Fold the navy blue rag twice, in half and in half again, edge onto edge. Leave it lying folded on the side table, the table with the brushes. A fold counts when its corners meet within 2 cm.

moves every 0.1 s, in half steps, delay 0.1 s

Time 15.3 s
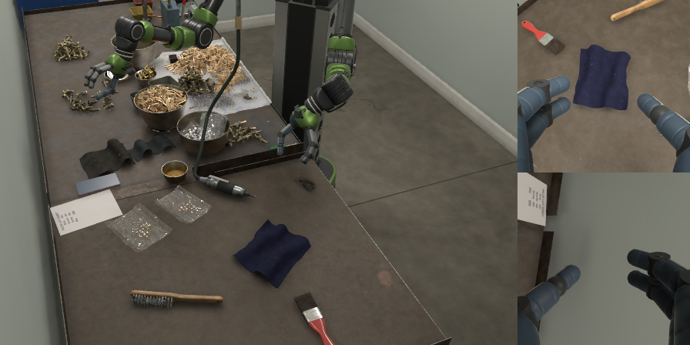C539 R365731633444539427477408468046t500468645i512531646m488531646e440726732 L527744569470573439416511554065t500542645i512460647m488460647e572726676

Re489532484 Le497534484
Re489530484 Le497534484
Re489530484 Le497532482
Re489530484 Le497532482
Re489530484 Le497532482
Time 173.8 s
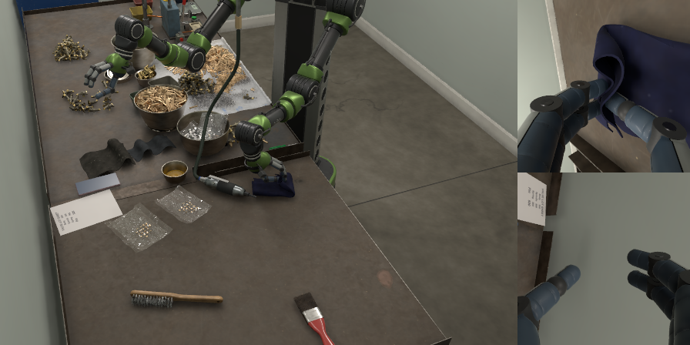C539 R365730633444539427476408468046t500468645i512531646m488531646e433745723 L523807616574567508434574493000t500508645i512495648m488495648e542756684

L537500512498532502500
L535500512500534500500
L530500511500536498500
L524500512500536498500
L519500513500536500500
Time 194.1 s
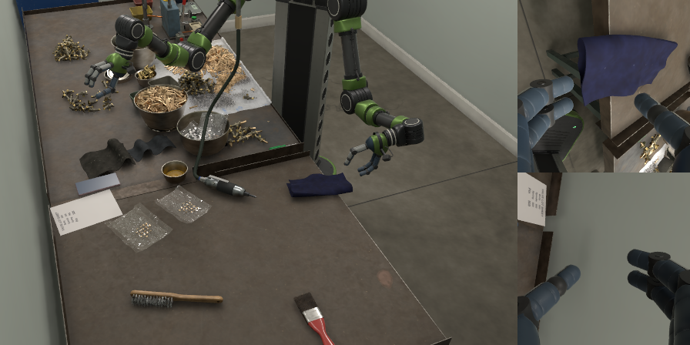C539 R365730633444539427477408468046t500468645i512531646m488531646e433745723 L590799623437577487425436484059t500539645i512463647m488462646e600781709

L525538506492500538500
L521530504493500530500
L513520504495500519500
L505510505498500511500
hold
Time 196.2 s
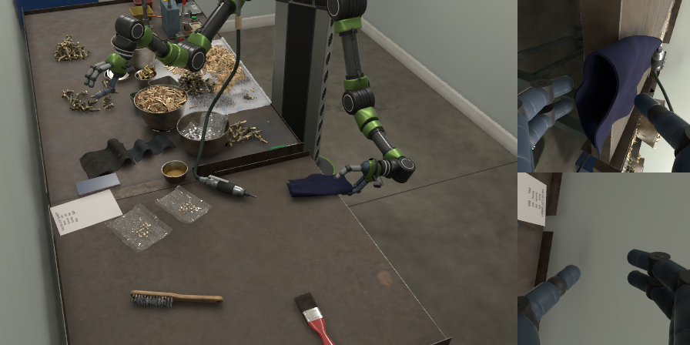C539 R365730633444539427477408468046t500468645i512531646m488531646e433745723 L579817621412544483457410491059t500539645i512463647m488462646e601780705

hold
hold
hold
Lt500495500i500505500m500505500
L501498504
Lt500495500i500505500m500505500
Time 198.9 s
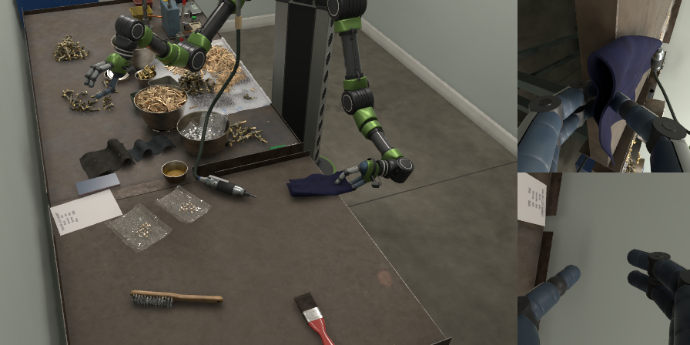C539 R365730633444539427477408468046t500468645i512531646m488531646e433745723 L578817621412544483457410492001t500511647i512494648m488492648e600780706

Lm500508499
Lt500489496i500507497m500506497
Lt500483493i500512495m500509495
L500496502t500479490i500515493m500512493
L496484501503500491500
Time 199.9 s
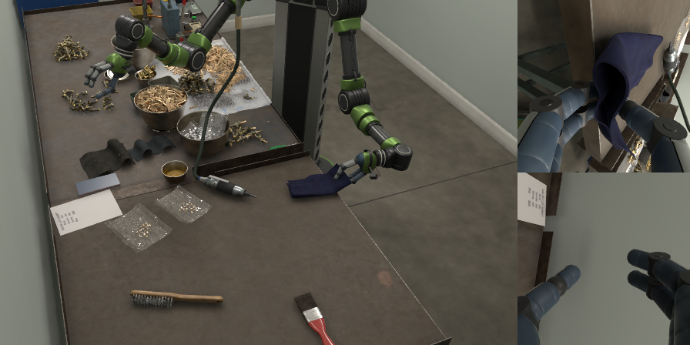C539 R365730633444539427477408468046t500468645i512531646m488531646e433745723 L576810620422561486440421489000t500510646i512495648m488494647e597782709

L473458497507500456500
L473462495509500458500
L471464495509500456500
L471468495509500456500
L469474497509500456500
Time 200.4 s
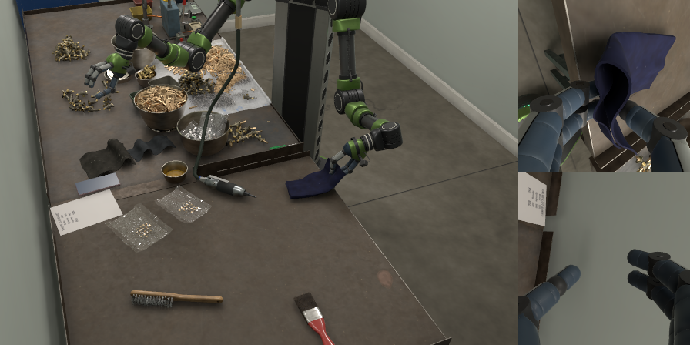C539 R365730633444539427477408468046t500468645i512531646m488531646e433745723 L571802619447584490417446485000t500510646i512495648m488494647e593782709

L467478496509500456500
L465482496507500456500
L464484494507500456500
L465486496509500456500
L466486494509500456500
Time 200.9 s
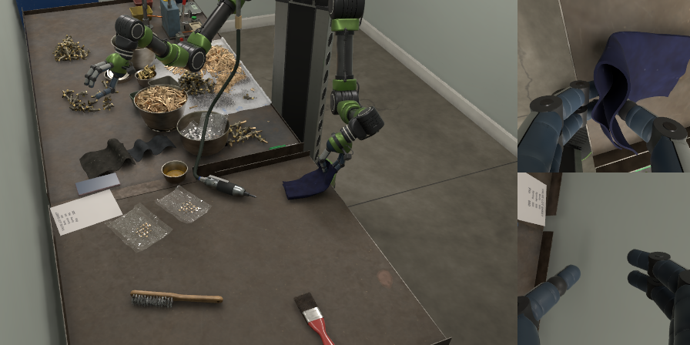C539 R365730633444539427477408468046t500468645i512531646m488531646e433745723 L564798618479598496404478482000t500509646i512495648m488494647e587781704

L465488496508500454500
L464494494506500454500
L462500494509500456500
L462504494509500456500t500483492
L463506496509500456500
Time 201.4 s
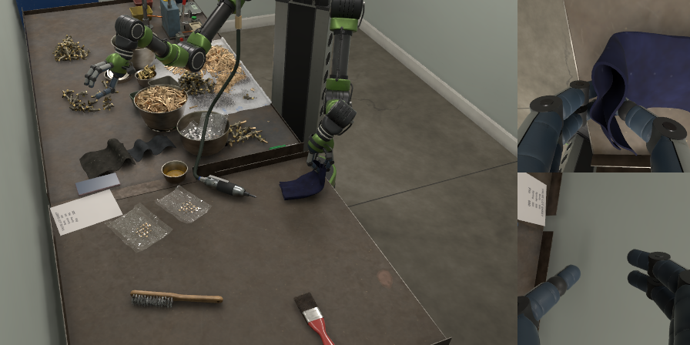C539 R365730633444539427477408468046t500468645i512531646m488531646e433745723 L557797617513599503403513482000t500509646i512495648m488494647e578777697

L464506494507500456500
L467504496507500458500
L471504497506500462500
L479502498504500475500
hold
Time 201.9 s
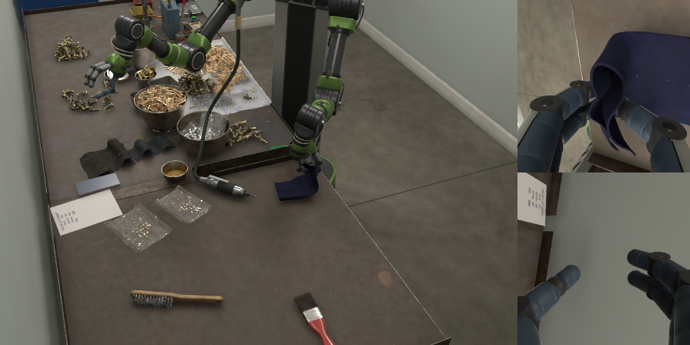C539 R365730633444539427477408468046t500468645i512531646m488531646e433745723 L550799615543590508412544483000t500509646i512495648m488494647e567772691

hold
hold
hold
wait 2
L502500502
hold
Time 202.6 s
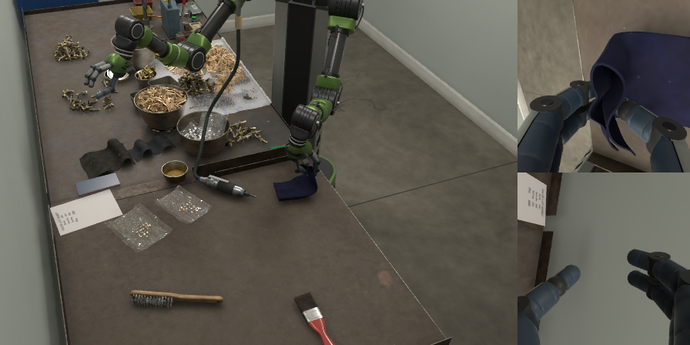C539 R365730633444539427477408468046t500468645i512531646m488531646e433745723 L549799615546589509413546483000t500509646i512495648m488494647e565771690

hold
L502500502500500498500
hold
L500498502
L504498501499500504500
L513498504496500515500
L523500506495500527500
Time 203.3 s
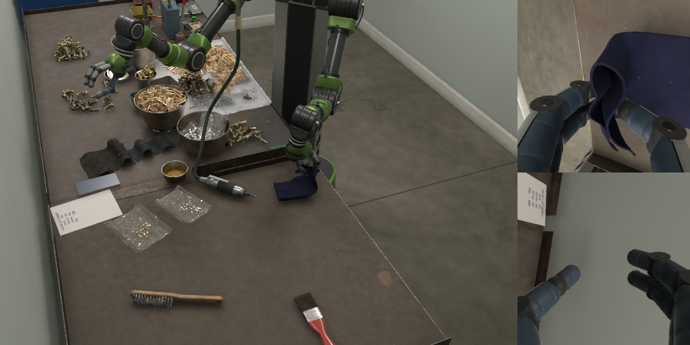C539 R365730633444539427477408468046t500468645i512531646m488531646e433745723 L549799615546588508413547483000t500509646i512495648m488494647e565771691

L532500507494500538500
L536500508493500542500
L538500508491500544500
L540502509491500544500
L540502509491500544500
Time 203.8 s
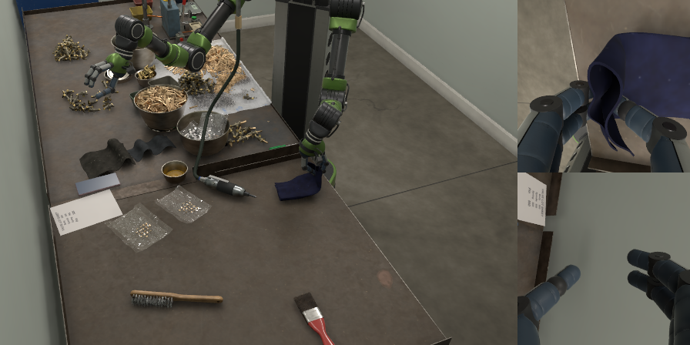C539 R365730633444539427477408468046t500468645i512531646m488531646e433745723 L555799616521598504404522482000t500509646i512495648m488494647e574776695

L538502510491500544500
L538504510492498546500
L538506510492498546500
L538510508491498544500
L538514508491498544500
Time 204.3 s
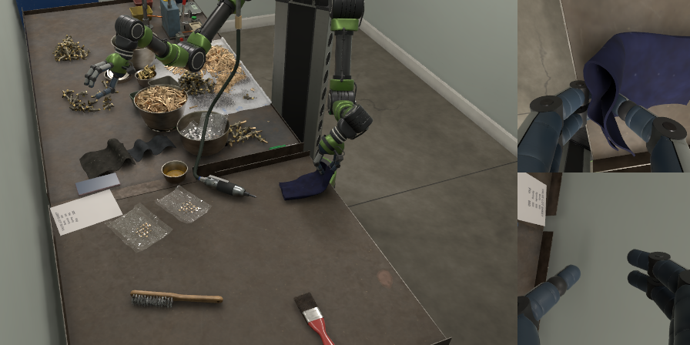C539 R365730633444539427477408468046t500468645i512531646m488531646e433745723 L563800618487599497403487481000t500509646i512495648m488494647e584780703

L536516508489498544500
L536518510489498544500
L536518510489498544500
L536520510491498544500
L536520508491498544500
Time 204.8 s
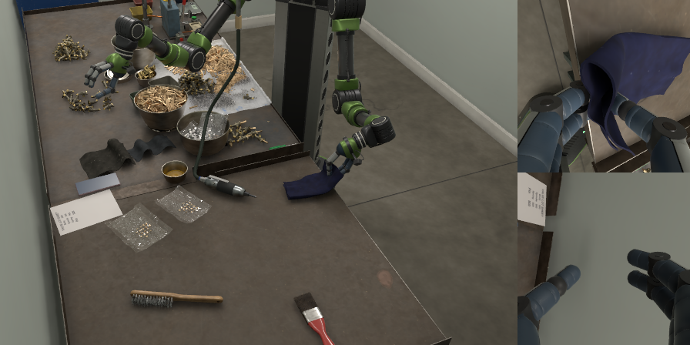C539 R365730633444539427477408468046t500468645i512531646m488531646e433745723 L570804619455589490413454482000t500509646i512495648m488494647e591783710

L536520508491498544500
L536520508489496544500
L538524510489496544500
L538530510489496544500
L538534510489496544500
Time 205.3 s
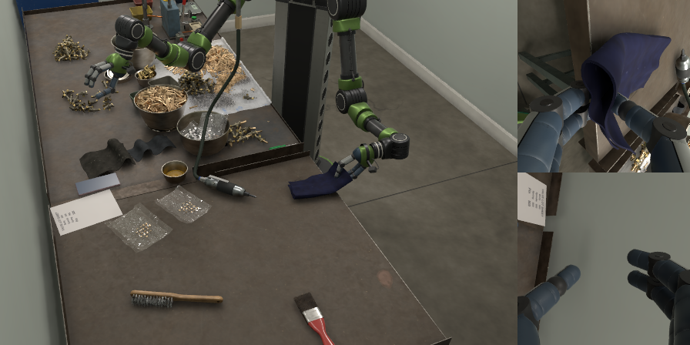C539 R365730633444539427477408468046t500468645i512531646m488531646e433745723 L577808620428567483434426485000t500509646i512495648m488494647e596783712

L538538510489496542500
L539538512489494541500
L536536510490494534500
L530530509493494528500
hold
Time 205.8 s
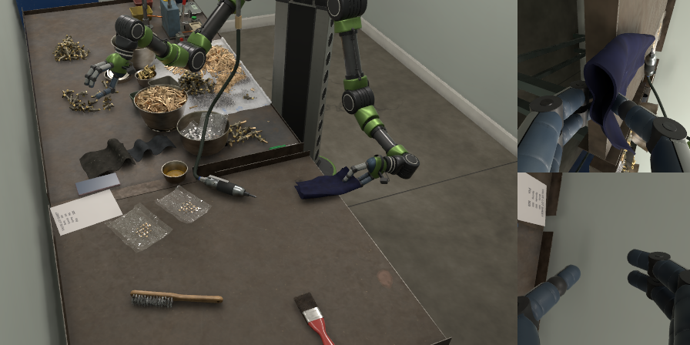C539 R365730633444539427477408468046t500468645i512531646m488531646e433745723 L585816622411539476462408490000t500509646i512495648m488495647e602781709

L507506505
hold
L500498502
hold
Lt500505499i500495500m500495500
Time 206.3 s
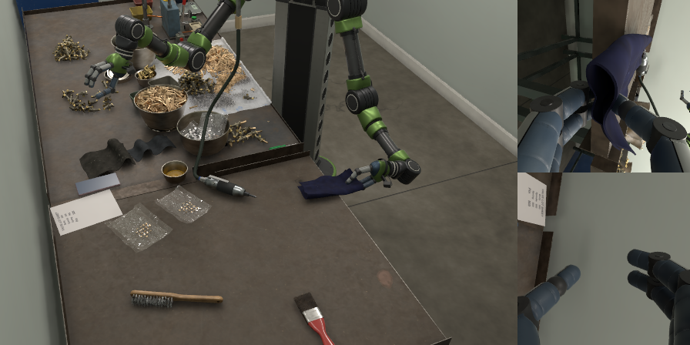C539 R365730633444539427477408468046t500468645i512531646m488531646e433745723 L588818623409533474468406491000t500509646i512495648m488495647e604779706

Lt500507500
Lt500509501
Lt500511502i500495500m500495500
Lt500511501i500495499m500495499
Lt500510501i500495500m500496500
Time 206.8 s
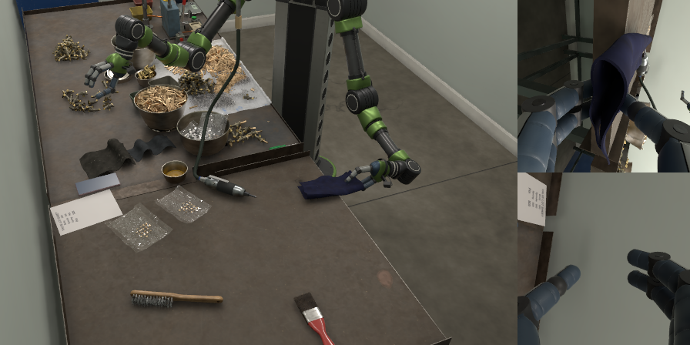C539 R365730633444539427477408468046t500468645i512531646m488531646e433745723 L588818622409533474468406491014t500520647i512489647m488489647e604779706

Lt500510500i500497499
Lt500510500
Lt500510500
Lt500510499
Lt500510499
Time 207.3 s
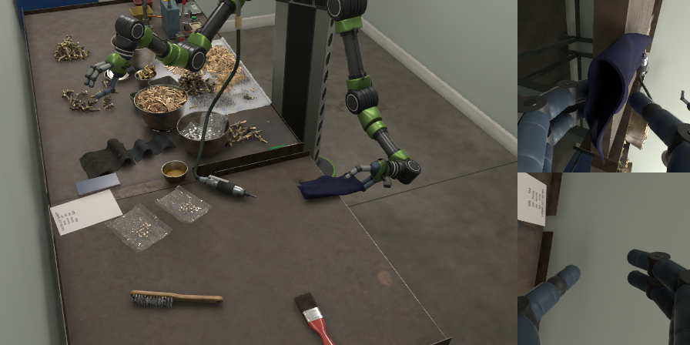C539 R365730633444539427477408468046t500468645i512531646m488531646e433745723 L588818622409533474468406491033t500536647i512486646m488486647e604779706

Lt500510499
hold
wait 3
L498498502
L498496502
hold
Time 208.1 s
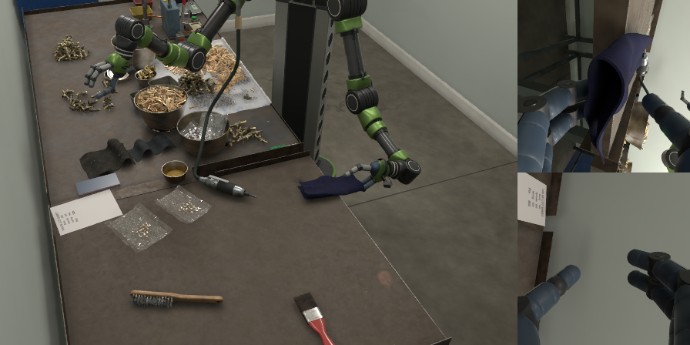C539 R365730633444539427477408468046t500468645i512531646m488531646e433745723 L588818622409533474468406491044t500547646i512486646m488486647e604779706

hold
hold
L491504493
L481510483498500502500
L471508471
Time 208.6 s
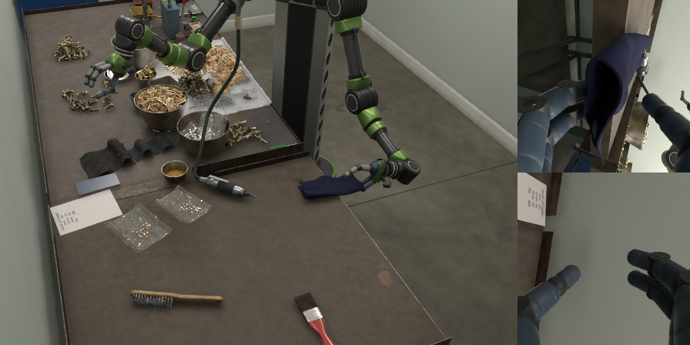C539 R365730633444539427477408468046t500468645i512531646m488531646e433745723 L587818622409533474468406491045t500547646i512486646m488486647e604779706

L464502466
L464496466
L466494469
L480494479
hold
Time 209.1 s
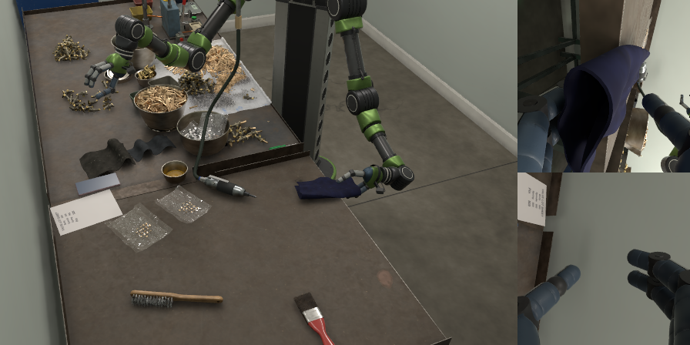C539 R365730633444539427477408468046t500468645i512531646m488531646e433745723 L579819614409532474469405491045t500547646i512486646m488486647e604776700

hold
hold
hold
L501484504499502496500
L503472508501504494500
L511474516
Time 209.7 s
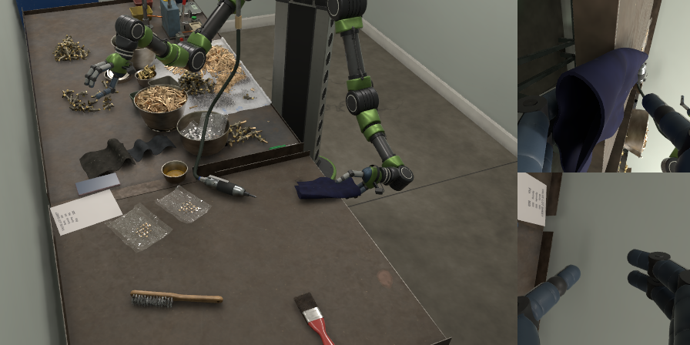C539 R365730633444539427477408468046t500468645i512531646m488531646e433745723 L579817614409533474468406491045t500547646i512486646m488486647e603776699

L521484525
L526492532
L526498530
L518514521500502502500
L508530511499502504500
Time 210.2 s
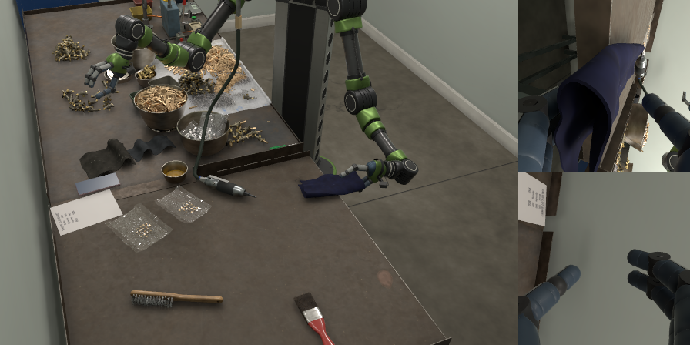C539 R365730633444539427477408468046t500468645i512531646m488531646e433745723 L584815619409535475466406491045t500547646i512486646m488486647e603779705

L493530493
L480518479498504502500
L471506471500506500500
L470500469
L480498477500504498500
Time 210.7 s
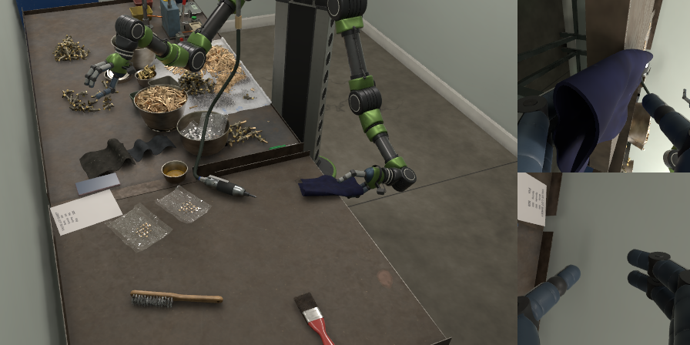C539 R365730633444539427477408468046t500468645i512531646m488531646e433745723 L581820616408532478468405493045t500547646i512486646m488486647e605774697

hold
hold
L498498502500500500500
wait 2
L500496502500500498500
L502496500502502489500
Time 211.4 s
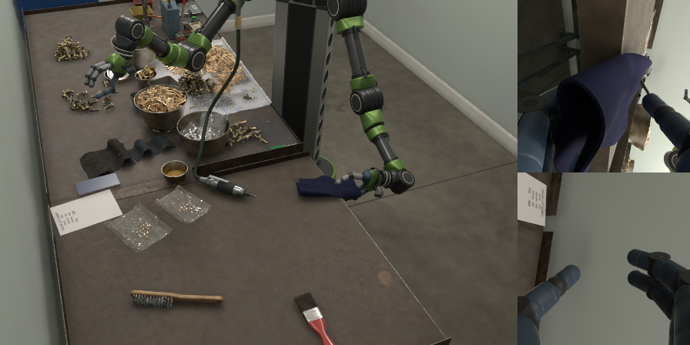C539 R365730633444539427477408468046t500468645i512531646m488531646e433745723 L579820613408533479468406493045t500547646i512486646m488486647e606771692

L506496499504506477500
L508494497507508468500
L507494495506508464500
L505496495506508464500
L505500493506508466500
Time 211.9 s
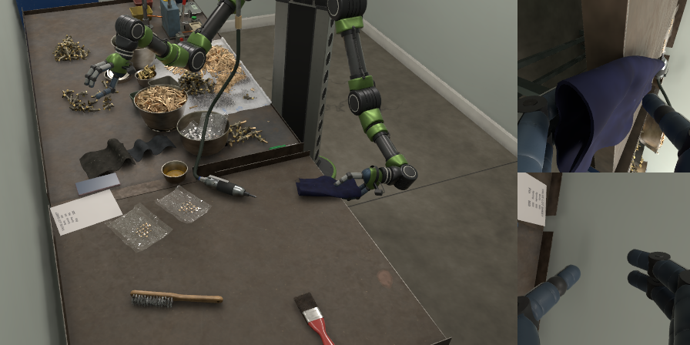C539 R365730633444539427477408468046t500468645i512531646m488531646e433745723 L580820613414548484452412492045t500547646i512486646m488486647e604773695

L503510495504506477500
L502518500
L500518502
hold
hold
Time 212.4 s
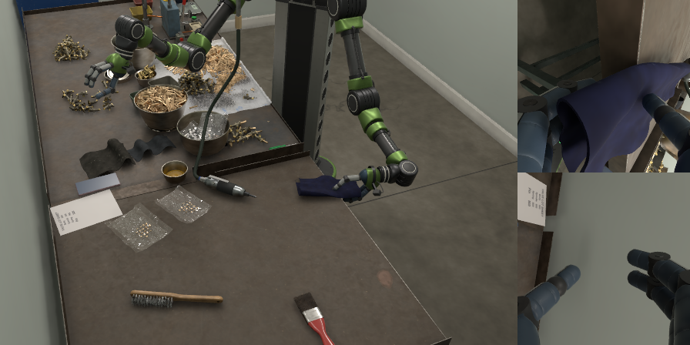C539 R365730633444539427477408468046t500468645i512531646m488531646e433745723 L581823612422561489439421491045t500547646i512486646m488486647e603773694

L501498504
hold
hold
hold
Lt500485500
Lt500489501
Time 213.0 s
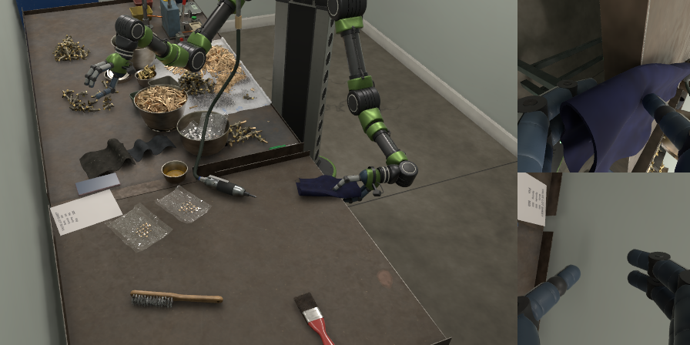C539 R365730633444539427477408468046t500468645i512531646m488531646e433745723 L581823612422561489439421491045t500547646i512486646m488486647e603773694

Lt500485499
Lt500485499
hold
L500504502t500487499
Lt500487499
L500506502502500498500t500487499
Lt500487499
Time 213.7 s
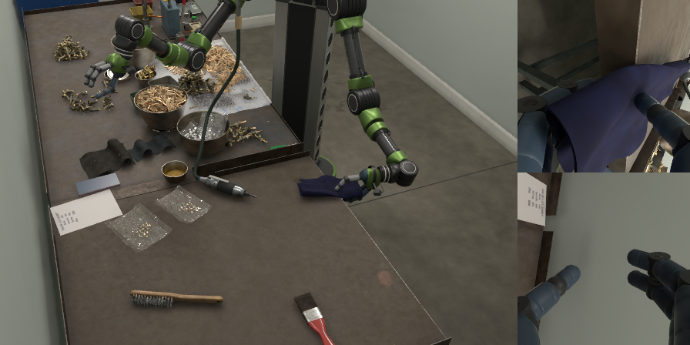C539 R365730633444539427477408469046t500468645i512531646m488531646e433745723 L581822612421561489440421492036t500539646i512486646m488486647e604773694

Lt500487499
hold
Lt500487499
hold
Lt500486499
L498504502
L496502501
L494498501t500486498
L492498501t500486498
L492496501t500486498
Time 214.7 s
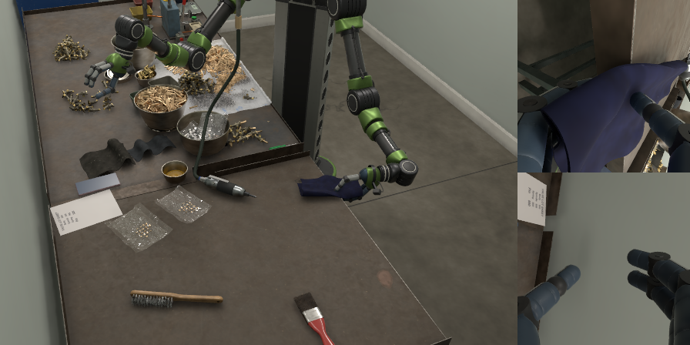C539 R365730633444539427477408468046t500468645i512531646m488531646e433745723 L580821611421561489440421492032t500534647i512486646m488486647e603773694

L492494501502500498500
L492494501t500488498
L492492501502500498500t500488498
L494492503t500488498
L494492503t500489498
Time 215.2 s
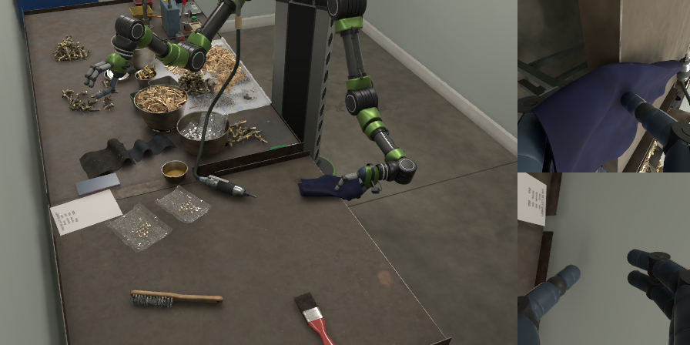C539 R365730633444539427477408468046t500468645i512531646m488531646e433745723 L579819611422562489439421491022t500525646i512486646m488486647e602774696

L492492503t500489498
L492492501t500489498
L492492501t500490498
L494492501t500490498
L494494501t500490497
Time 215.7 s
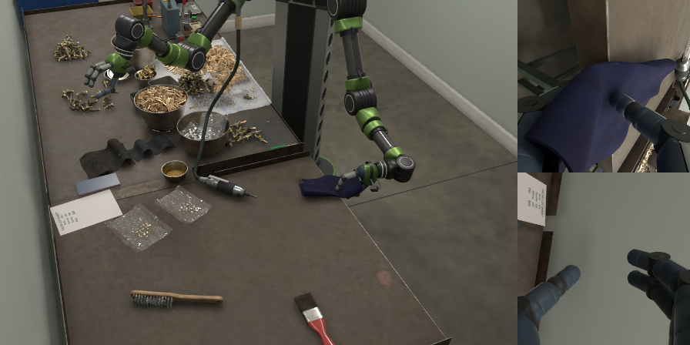C539 R365730633444539427477408468046t500468645i512531646m488531646e433745723 L577817611422562489439421491011t500513644i512486646m488486647e601775697

Lt500490497
Lt500490497
Lt500490497
Lt500490496
Li500501500
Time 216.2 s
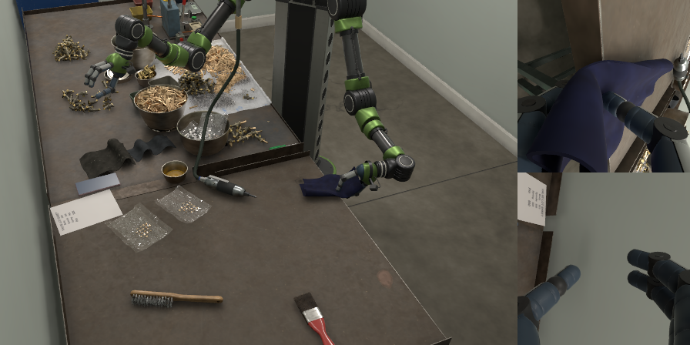C539 R365730633444539427477408468046t500468645i512531646m488531646e433745723 L577816611422562489439421491005t500506643i512484647m488484647e601775697

L500502502502500498500
hold
hold
L498504502500500500500
Lt500497499i500511496m500511496
hold
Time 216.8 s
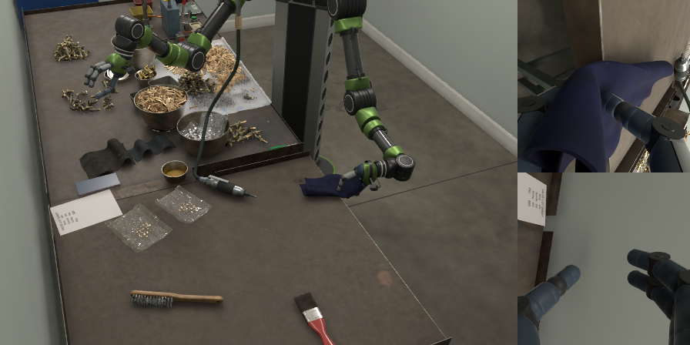C539 R365730633444539427477408468046t500468645i512531646m488531646e433745723 L577816611423562489438422491003t500503642i512483647m488483648e601775697

hold
L498502502t500496499i500510497m500511496
hold
Li500510496
Li500510496m500510496
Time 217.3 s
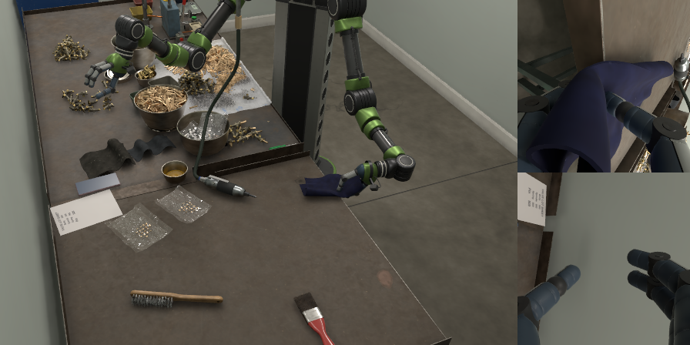C539 R365730633444539427477408468046t500468645i512531646m488531646e433745723 L577816611422562489438422491001t500505643i512487646m488486647e601775697

hold
Li500510496m500510496
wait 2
L498498502i500510496
L500492502m500510496
L500488502
L500484502i500510496m500510496
L496480503m500510496
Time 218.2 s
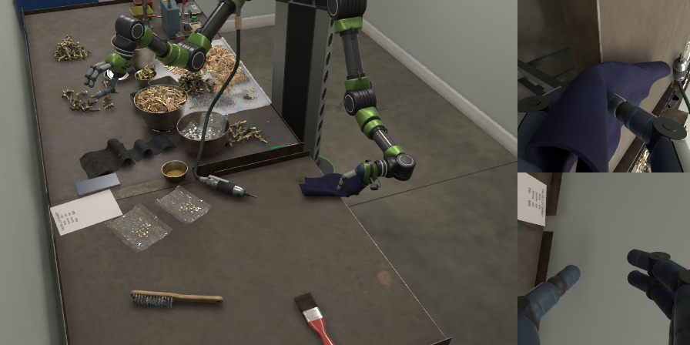C539 R365730633444539427477408468046t500468645i512531646m488531646e433745723 L577815611423562489438422491000t500505643i512488646m488487647e601775697

L494480503i500510496m500510496
hold
Lm500510496
hold
hold
Lm500510496
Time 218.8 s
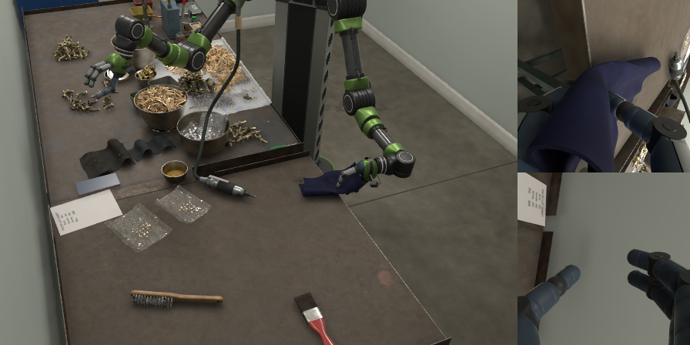C539 R365730633444539427477408468046t500468645i512531646m488531646e433745723 L576812611423562490438422491000t500506643i512489646m488488647e600776698

hold
Lt500510502
hold
Li500510496m500510496
Li500509496m500508496
Li500507496m500507496
hold
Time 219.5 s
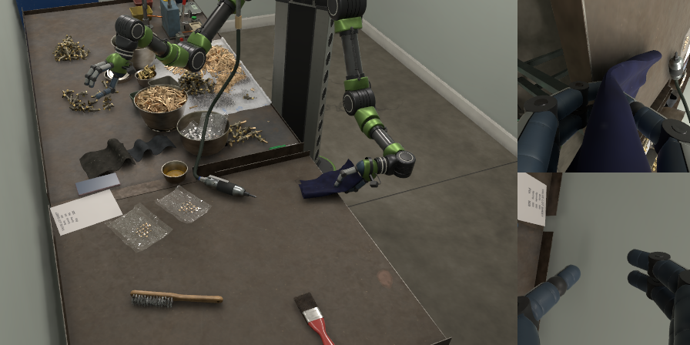C539 R365730633444539427477408468046t500468645i512531646m488531646e433745723 L577812611423562490438422491002t500517646i512498643m488497643e600776698

Li500504497m500505497
Li500504497m500505497
Li500504497m500504497
Li500504497m500504497
Li500504497m500504497
Li500504496m500504496
hold
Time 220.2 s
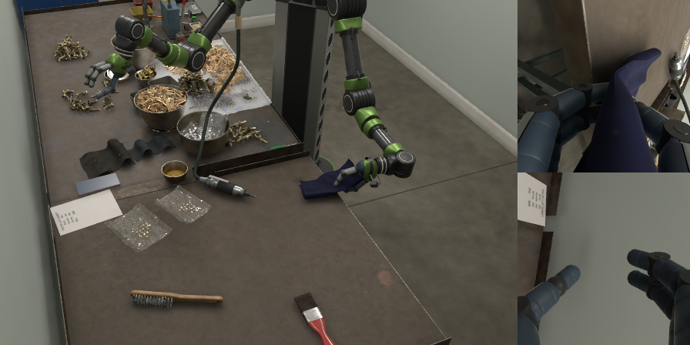C539 R365730633444539427477408468046t500468645i512531646m488531646e433745723 L577812611423562490438422491000t500518646i512501640m488501640e600776698

Li500504497m500504497
hold
hold
L494496499501500492500
L484494499501500482500
L475492498503500471500
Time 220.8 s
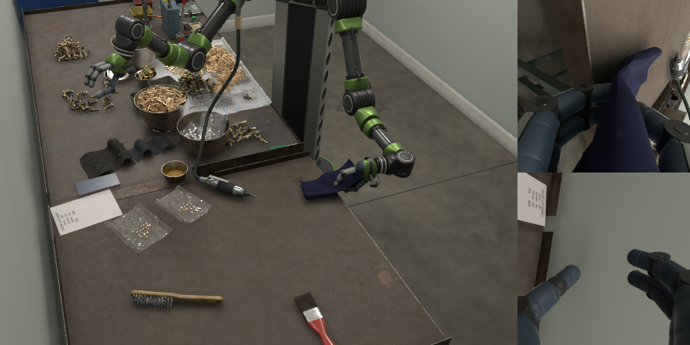C539 R365730633444539427477408468046t500468645i512531646m488531646e433745723 L576812611424564490436423491000t500519646i512502638m488502638e600776698

L471494499504500467500
L475494498504500465500
L479496498504500465500
L484496499504500465500
L484496499506500462500
